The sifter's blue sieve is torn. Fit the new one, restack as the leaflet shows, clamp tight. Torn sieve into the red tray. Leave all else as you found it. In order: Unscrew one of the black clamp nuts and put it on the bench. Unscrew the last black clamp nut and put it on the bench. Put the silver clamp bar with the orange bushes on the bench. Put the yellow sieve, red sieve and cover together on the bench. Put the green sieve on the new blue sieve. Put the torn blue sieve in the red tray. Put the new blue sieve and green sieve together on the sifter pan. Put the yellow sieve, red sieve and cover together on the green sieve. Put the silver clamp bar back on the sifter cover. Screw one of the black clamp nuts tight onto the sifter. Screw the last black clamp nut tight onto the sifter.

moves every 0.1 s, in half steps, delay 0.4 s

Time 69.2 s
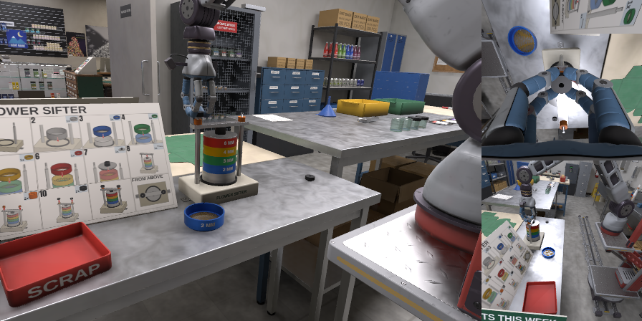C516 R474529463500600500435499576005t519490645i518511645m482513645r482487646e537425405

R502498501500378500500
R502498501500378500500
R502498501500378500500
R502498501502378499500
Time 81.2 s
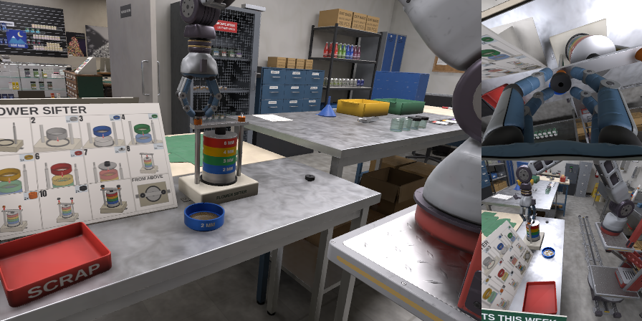C516 R474529463500600500594500534027t518479647i518522647m482522647r482479646e537425405

R500500500500492500500t500505500i500495500m500495500r500504500
R500500500500454500500t500501500i500495500m500495500r500504500
R500500500500412500500r500504500
R502500499500392500500t500502500i500499500m500499500r500501500
R500500500500390500500t500507497i500493497m500495497r500506497
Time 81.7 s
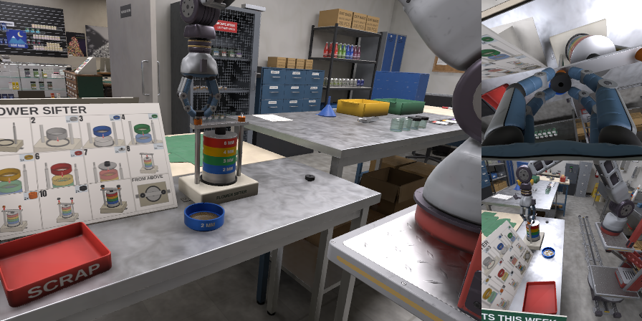C516 R474528463500600500594500535019t518483647i518518647m482518647r482482646e537425405

R500500500500388500500t500511496i500487495m500488495r500512495
R500500500500388500500t500512495i500483492m500485493r500516493
R502498499500388500500
R502498499500388500500t499510496i500484493r500513495
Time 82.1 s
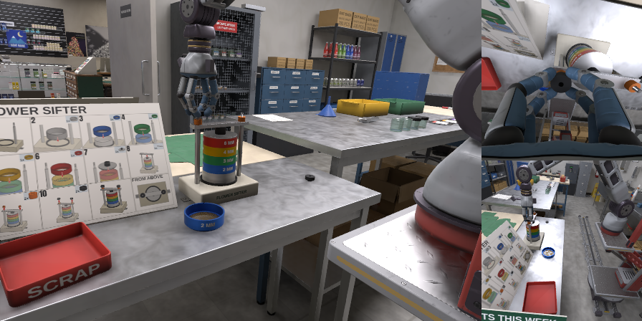C516 R474528463500600500563500578014t518484647i518514647m482513647r482484647e537425405

R502498499500388500500
R502498499500388500500r500511496
R502498499500388500500
R502498499500388500500
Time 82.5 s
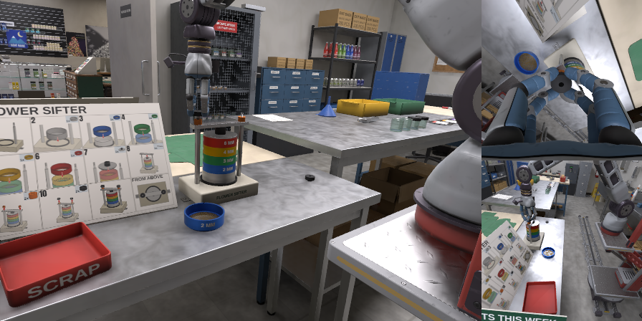C516 R474529463500600500486500599008t519488646i518512646m482510645r482488645e537425405

R502498499500388500500
R502498499499388498500
R502498499499388498500
R502498499500390500500
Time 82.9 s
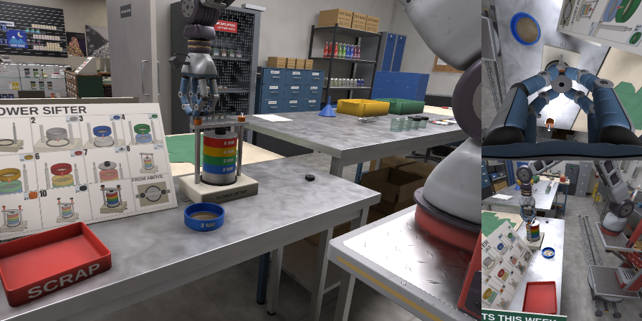C516 R474529463500600500424500565008t519489646i518512646m482510645r482488645e537425405

R502498499500390500500
R502498501500388500500
R502500501500388500500
R502498501500388500500
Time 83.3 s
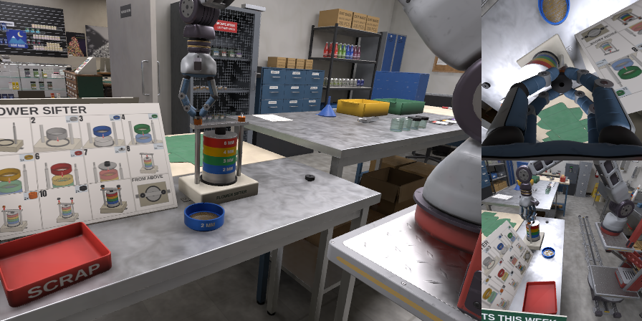C516 R474529463500600500402500479008t519489646i518512646m482511645r482488645e537425405

R502498499500388500500i501483492m501488495r501511495
R502496501502388499500
R502494501502388499500
R502494501500396500500
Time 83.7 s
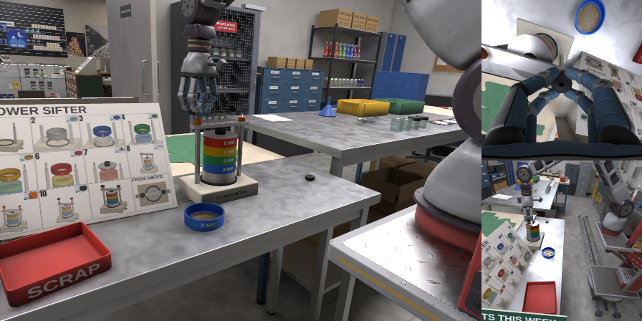C516 R474528463500600500449500414008t519489646i518512646m482511645r482488645e537425405

R501496502500434500500i501484493m501487495r501511495
hold
hold
Ri501484493m501488495r501511495
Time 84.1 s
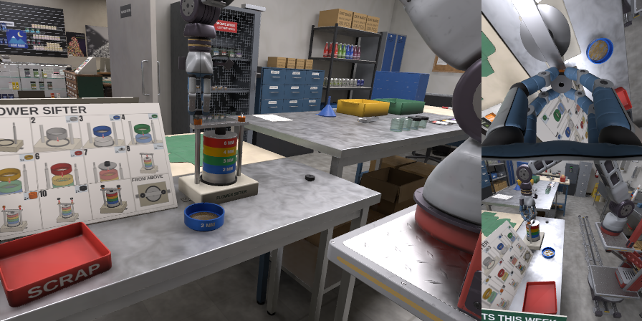C516 R474528463500600500528500404007t519489646i518512646m482510645r482488645e537425405

R502496501i501484493m501488495r501511495
R502486501i501484493m501488495r501511495
R502472501i501484493m501488495r501512495
R506464500500508500500t498508497i501487494m501490496r501509497
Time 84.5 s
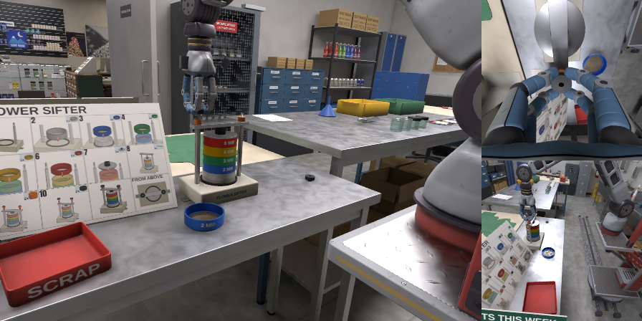C516 R474527463500600500555500416007t519489646i518512646m482510645r482488645e537425405

R514466498500516500500t498506498i501489496m501493498r501507498
R530488495499532498500i501489495m501493497r501507497
R546512493499550498500t499507497i502489495m502493497r502507497
R566530491500572500500i502489496m502493497r502507497
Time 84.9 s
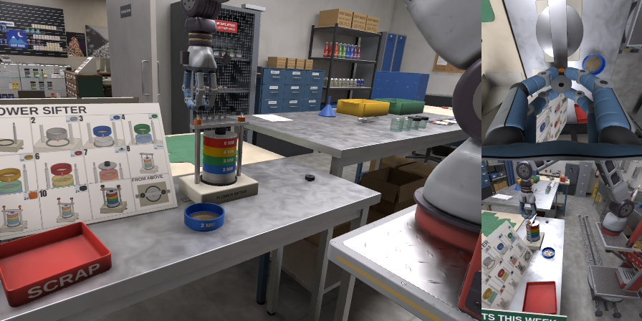C516 R475525463500600500555500416007t519489646i518512646m482510645r482488645e538424404

R583540490500590500500i502489495m502492497r502508497
R589546491500598500500t499509496i502487494m502490496r502510496
R591550492500602500500t499510495i502485493m502489495r502512495
R589552497500604500500i502485493m502488495r502513495
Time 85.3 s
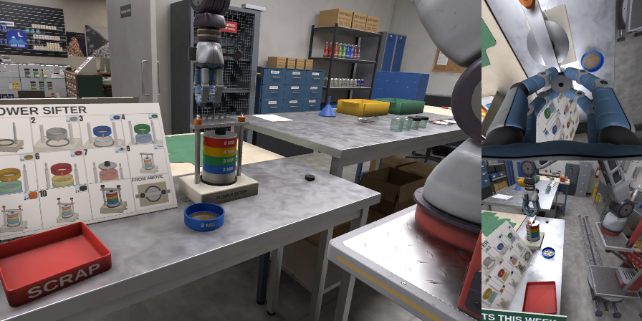C516 R480522462500600500534500406008t519488647i518512646m482511645r482487645e542420402

R583554507500604500500i502485493m502488495r502512495
R576558517499604498500i502485493m502488495r502512495
R570562525499604498500i502485493m502488495r502512495
R563566538500604500500i502485493m502488495r502512495
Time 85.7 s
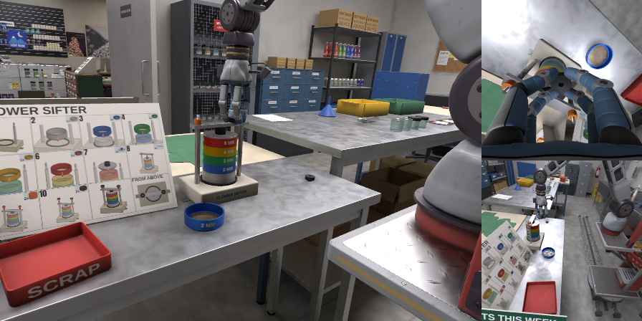C516 R501533460500600500457500410008t519488646i518512646m482510645r482488645e551415401

R559568545500604500500i502485493m502488495r502512495
R553572553500604500500i502485493m502488495r502512495
R548572559502604499500i502485493m502488495r502512495
R548572563502604499500i502485493m502488495r502512495
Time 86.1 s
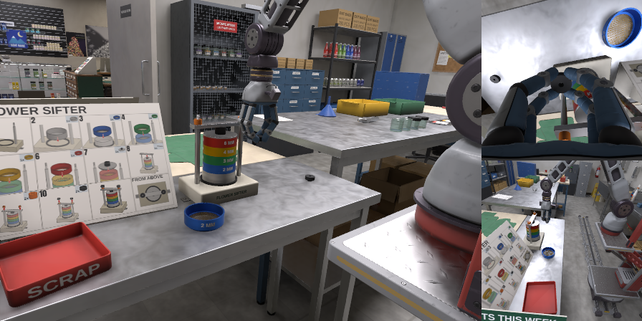C516 R517545464500600500406500465008t519488646i518512645m482510645r482488645e555416407

R549572561500602500500i502485493m502489495r502512495
R544570558500596500500i502485493m502489495r502512495
R537568550502584499500i502485493m502489495r502512495
R527566536502560499500i502485493m502489495r502512495
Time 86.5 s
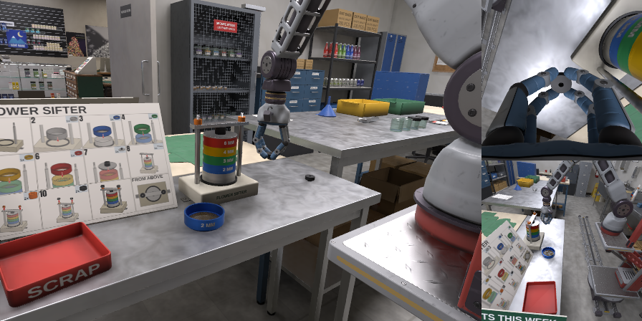C516 R527559474500600500405500532008t519488646i518512645m482510645r482488645e557425419

R519562522500536500500i502485493m502489495r502512495
R507550510500518500500t498508497i502487495m502491497r502509496
R503536503t499507497i502490496m502494498r502507497
R500518500i502490496m502494498r502507497
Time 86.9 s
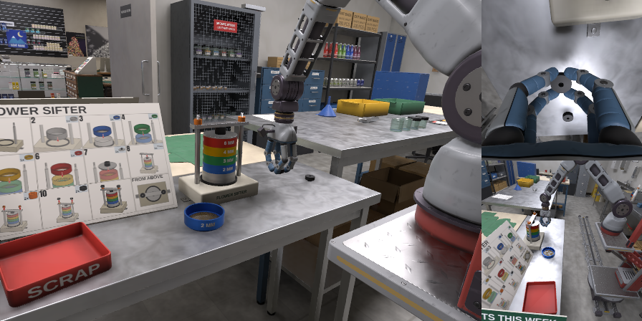C516 R537574486500600500448500585008t519488646i518511645m482510645r482488645e559437433

Rt499507497i502489495m502493497r502507497
Ri502489495m502493497r502507497
Ri502489495m502493497r502507497
R500500500i502490496m502493497r502508497
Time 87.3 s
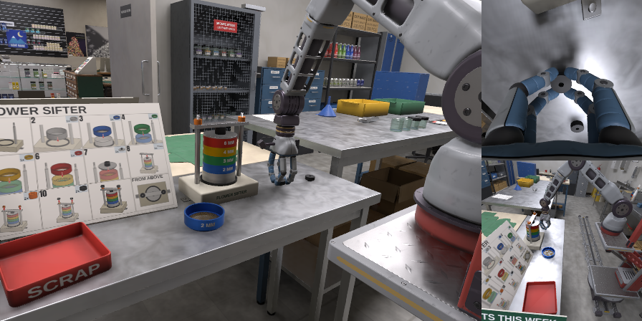C516 R539586489500600499463501593008t519488646i518512646m482511646r482488645e559445439

R500504500i502490496m502493497r502508497
R499510498i502490496m502493497r502508497
R498512499i502490495m502493497r502508497
R500512500i502490495m502493497r502508497
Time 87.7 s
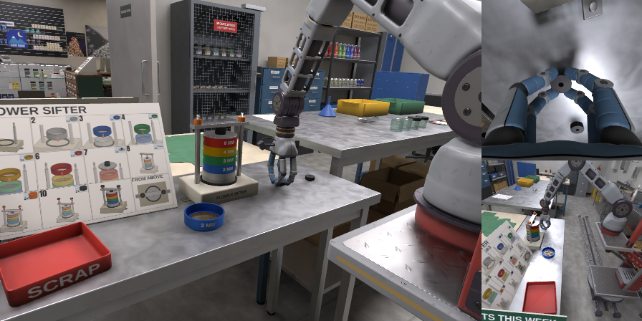C516 R539586489500600500463500593008t519488646i518512646m482510645r482487645e558445439

R500510500i502489495m502493497r502508497
R500510500i502490496m502493497r502508497
R500500500i502489496m502492497r502508497
Rt499508497i502488495m502492497r502509497
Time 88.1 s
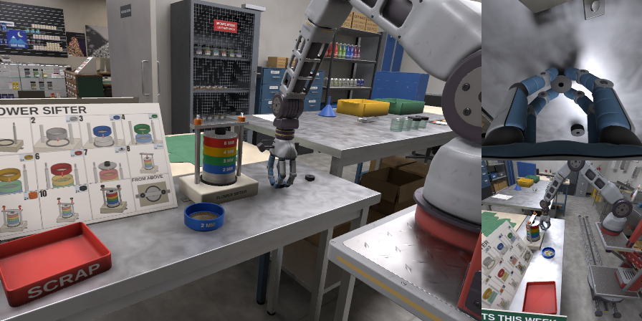C516 R539588489500600500463500593008t519488646i518512645m482511645r482487645e558446439

Ri502488495m503492497r503509497
Ri503488495m503491497r503509497
Ri503488495m503491497r503509497
Ri503487495m503491497r503509497
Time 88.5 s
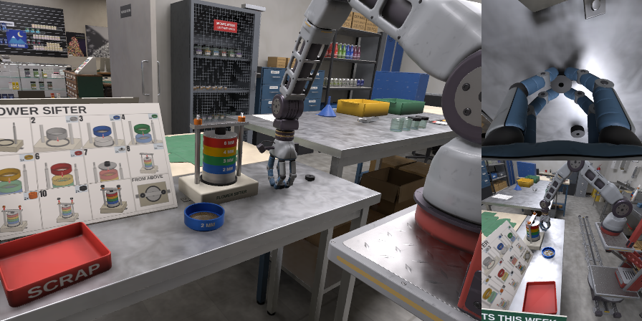C516 R539588489500600500463500593008t519488646i518512645m482511645r482488645e558447440

Rt499506498i502491497m502494498r502506498
Rt500502499i501497499m501498499r501502499
Rt500499500i500501500m500501500r500499500
hold
Rt500499500m500501500r500499500
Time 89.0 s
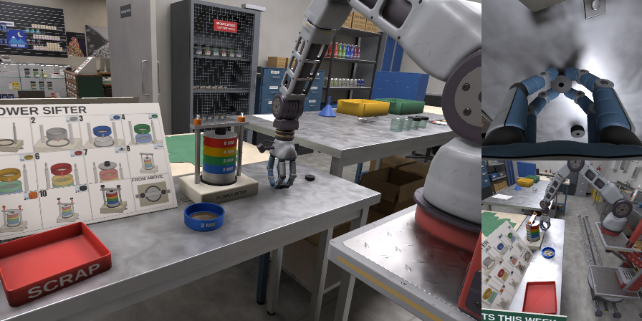C516 R539588489500600500463500593008t519488646i518512645m482511645r482488645e558447440

Rt500499500i500501500m500501500r500499500
Rt499496500i500503500m500504500r500496500
Rt499491500i500508500m500510500r500491500
R500498500t499486500i500514500m500516501r500485501
R500486500t500486500i500517500m500517501r500485501
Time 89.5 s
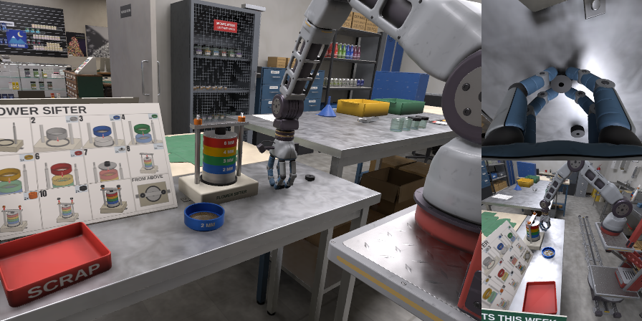C516 R539588489500600500463500593012t519486646i518514646m482512646r482486645e558447440

R500468500t500489501m500513501r500487501
R500444500t500491500i500511500m500511500r500489500
R498424499t500491500i500510500m500510500r500489500
R493406496500498500500t500489500i500511501m500511500r500489500
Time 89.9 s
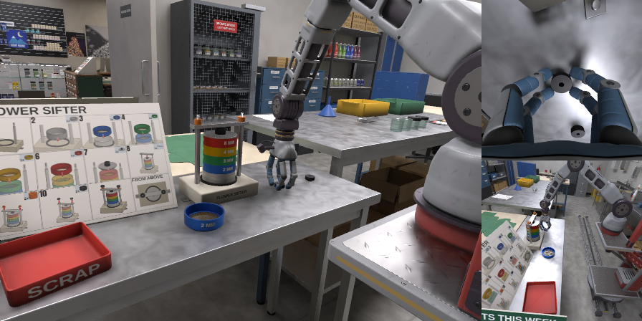C516 R539588489500600500463500593032t518475646i518523646m482523646r482476646e558447440

R486394496500494500500t500489500i500511500m500512500r500488500
R484386494500492500500t500491500i500509500m500509500
R481382493500492500500m500506500
R479382492500492500500
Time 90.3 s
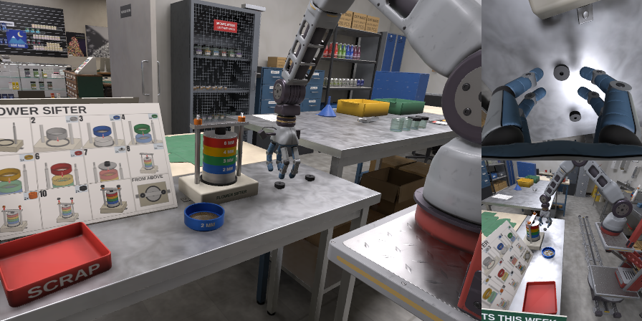C516 R539575489500600500463500593059t519463646i518538646m482537646r482462646e560439435

R474384491500492500500i500501500
R463390486498492499500
R444398481498492499500
R426416474500492500500
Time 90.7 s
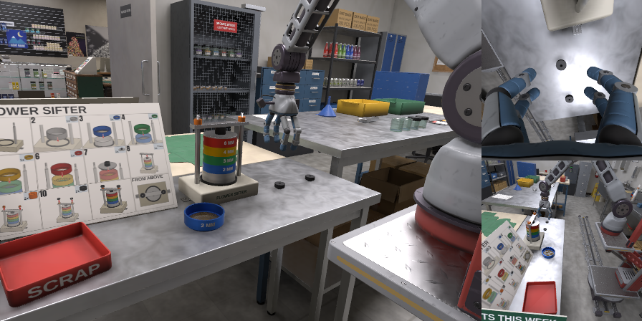C516 R535550488500600501458499591079t519452647i518547646m482547647r482453646e562426424

R409434468500490500500
R398460463498490501500
R390480459498492501500
R386494458500492500500
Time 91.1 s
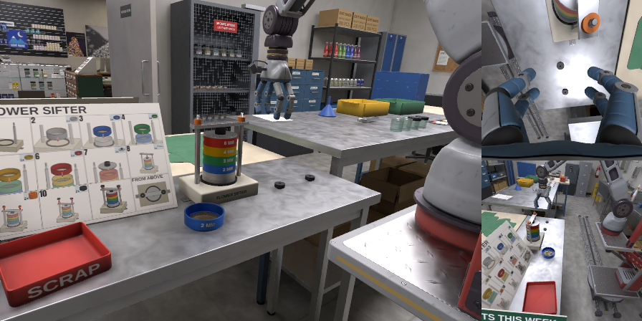C516 R527530485500600500453500588080t519452647i518548646m482548647r482452646e563417413

R390502459500492500500
R404510465500494500500
R426514474501496502500
R454520484
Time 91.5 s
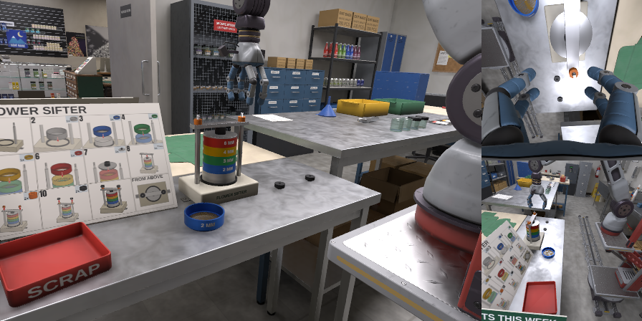C516 R506520478500600500448500585080t519452647i518548646m482548647r482452646e555416407

R479520494498498501500
R493514498
R498506499
hold
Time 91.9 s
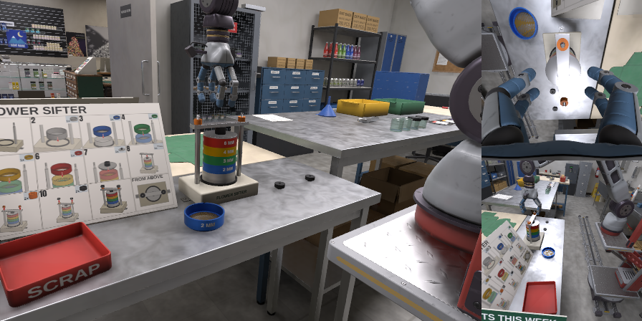C516 R484522470500600501443500582080t519452647i518548646m482548647r482452646e544421406

hold
hold
R511516509t500502500i500498500m500498500r500502500
R522534517t500506500i500494500m500495500r500506500
R522550517t500509500i500491500m500491500r500509500
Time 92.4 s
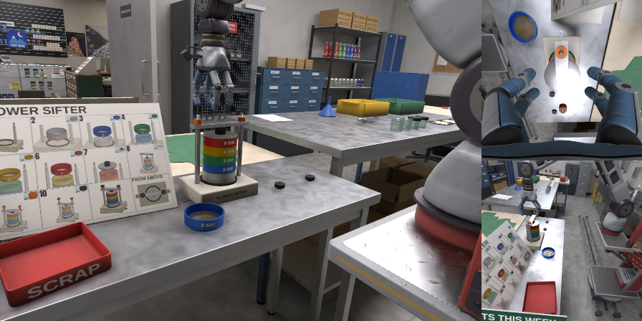C516 R483524469500600500443500582080t519452647i518548646m482548647r482452646e542423407

R513552509t500511500i500489500m500489500r500511500
R506544505t500511500i500488500m500488500r500512500
R501532502t500511500i500488500m500488500r500512500
R500516500t500511500i500488500m500488500r500512500
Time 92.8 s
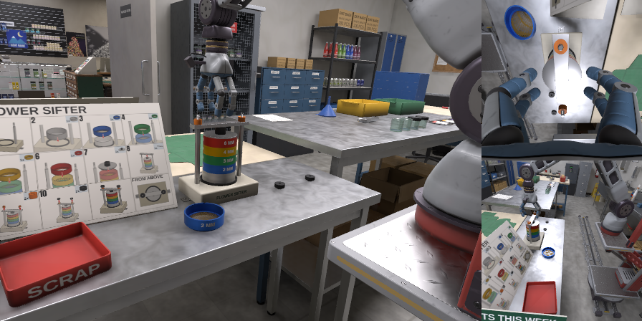C516 R486529471500600499443501582073t519456647i518545646m482545647r482455646e542424408

Rt500511500i500488500m500488500r500512500
Rt500505500i500496500m500496500r500504500
Rt500509497i500487496m500487496r500513496
Rt500501500i500499500m500498500r500501500
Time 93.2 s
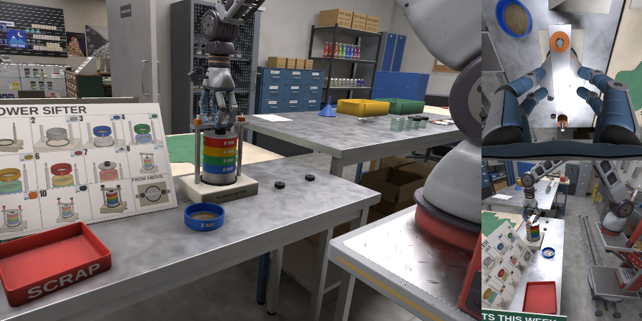C516 R487537472500600499443501582049t519468647i518533646m482533647r482467646e541427411

Rt500503501i500497501m500497501r500503501
Rt500510497i500487496m500486496r500514496
Rt500522490i500469485m500468484r500532485
Rt500527486i500463479m500462478r500537479
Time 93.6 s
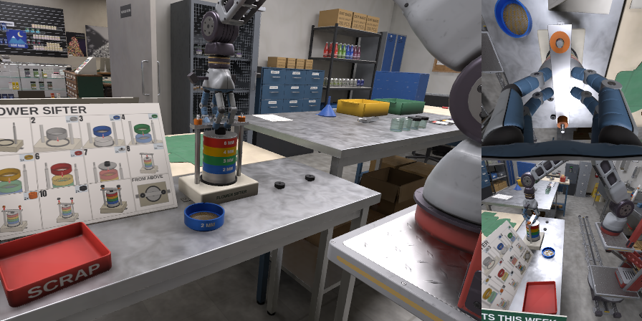C516 R487538472500600500443500582026t519479646i518521645m482521645r482479645e541427411

Rt500521490i500470485m500469484r500530485
Rt500518492i500473488m500473487r500527487
R500498500t500516493i500475489m500475488r500525489
R500488500i500476490m500475489r500524489
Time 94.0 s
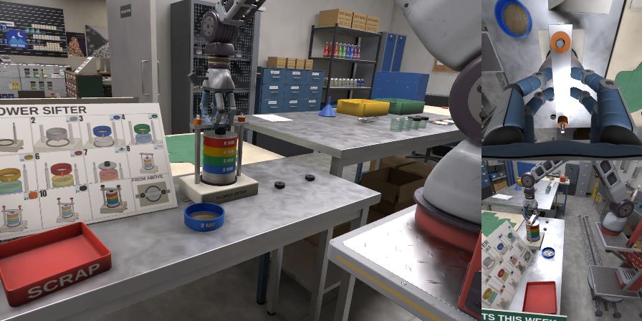C516 R487538472500600500443500582023t519481646i518519646m482519646r482481646e541427411

R500476500t500516493m500476489r500523490
R500464500
R500456500
R500452500
R502454501
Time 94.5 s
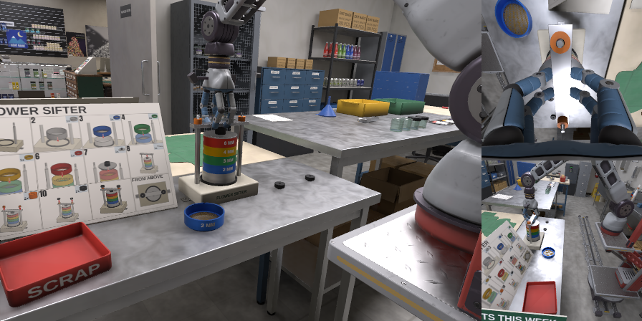C516 R487537472500600500443501582022t519481646i518519645m482519646r482481646e541427411

R513458502
R528466502
R552480506
R576492509
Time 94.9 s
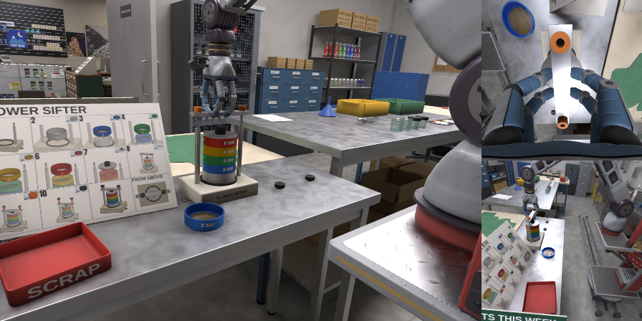C516 R487530472500600500443500582022t519481646i518519645m482519646r482481646e543424409

R591500511
R595506512
R595518518
R592532521
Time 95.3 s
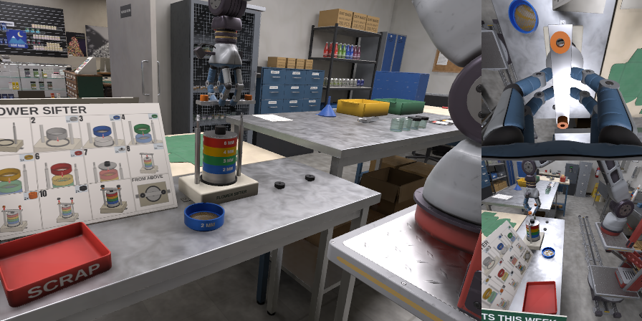C516 R493521473500600500443500582022t519481646i518519645m482519646r482481646e548420407

R583546526
R574558531502498499500
R566568533
R560572533
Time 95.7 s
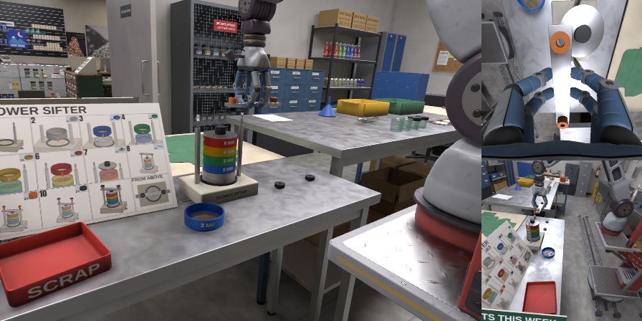C516 R512523476500600500443500582022t519481646i518519645m482519646r482481646e558415406

R552578535
R548580536
R546580535
R546580535500498500500
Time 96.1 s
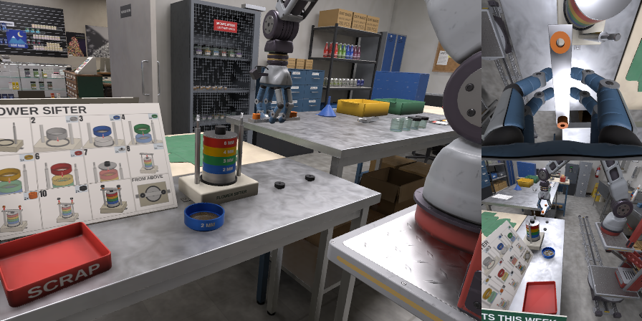C516 R529535482500600500442500582022t519481646i518519645m482519646r482481646e563417413

R544580535
R544582535
R538576529
R530572523
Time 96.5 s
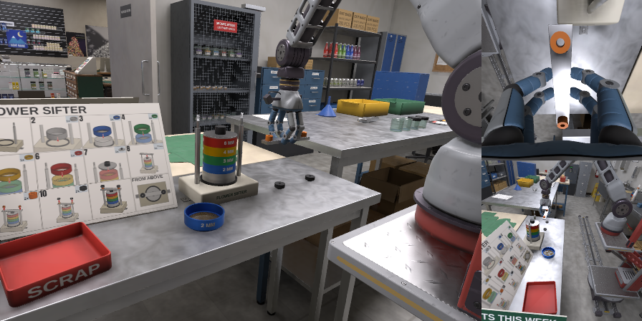C516 R539552489500600500442500582022t519481646i518519645m482519646r482481646e565425424

R519562515i500477490m500475488
R511554509
R505540503
R502530501
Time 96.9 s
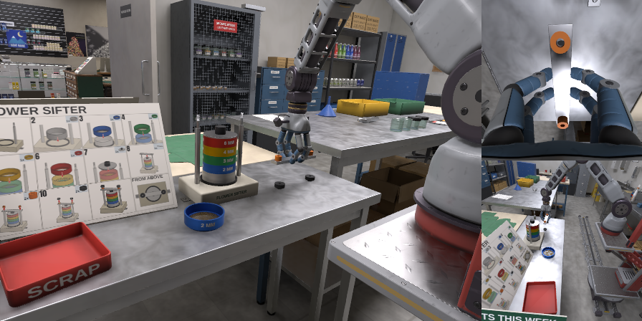C516 R548568495500600499441500581022t519481646i518519645m482519646r482481646e567436435

R500514500
R500504500
hold
hold
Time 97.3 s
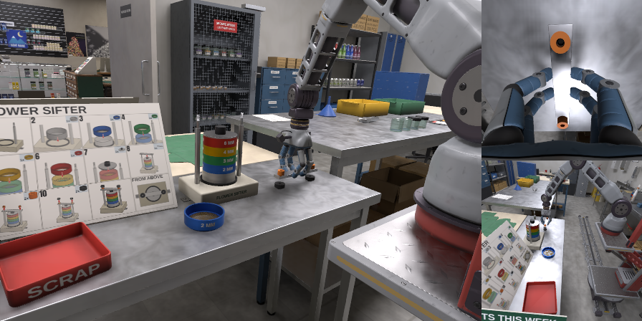C516 R551581498500600500441500581022t519481646i518519645m482519646r482481646e567445441

R500502500
R500506500
R500508500
R498510501
R498510501
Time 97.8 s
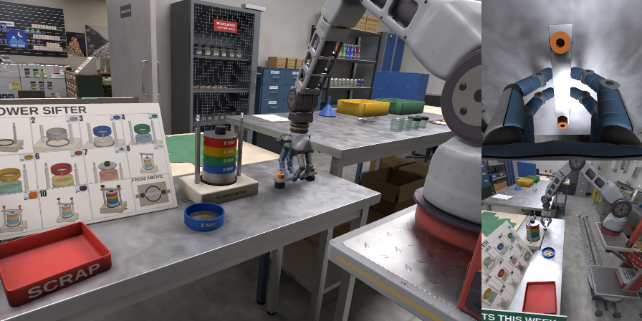C516 R551583498500600500441500581022t519481646i518519645m482519646r482481646e567446442

R500510500
R500500500
R500498500t500517492i500476490m500474487r500525489
hold
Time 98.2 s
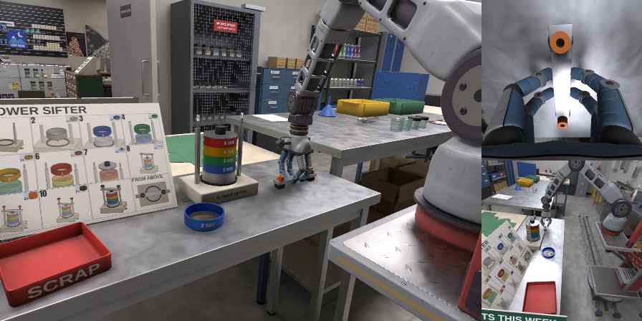C516 R551585498500600500441500581022t519481646i518519645m482519646r482481646e567447443

hold
hold
hold
R500500500t500512495i500483494m500481492r500518493
Rt500504499i500495499m500494499r500505499
